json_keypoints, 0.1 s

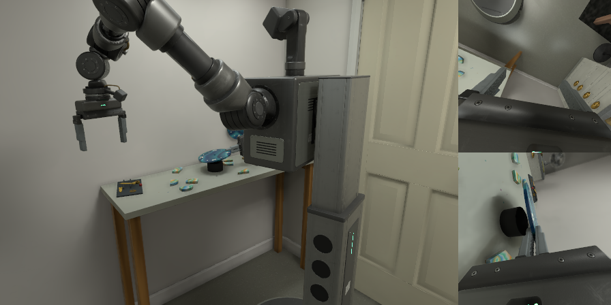R 566 -275 96, 46 87 -18, 9 16 98, 6. L 388 498 321, 0 0 -100, 0 100 0, 110. Base. Camera -402 902 504, 61 -75 -26, -78 -63 -2
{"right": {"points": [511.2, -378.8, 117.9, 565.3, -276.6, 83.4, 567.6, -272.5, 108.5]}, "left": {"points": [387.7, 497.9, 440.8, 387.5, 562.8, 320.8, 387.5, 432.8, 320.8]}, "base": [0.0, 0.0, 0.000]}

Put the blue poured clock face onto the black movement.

{"right": {"points": [479.3, -389.4, 147.7, 546.7, -294.5, 116.8, 548.8, -291.7, 136.6]}, "left": {"points": [386.3, 497.9, 441.2, 386.2, 562.8, 321.1, 386.2, 432.8, 321.2]}}
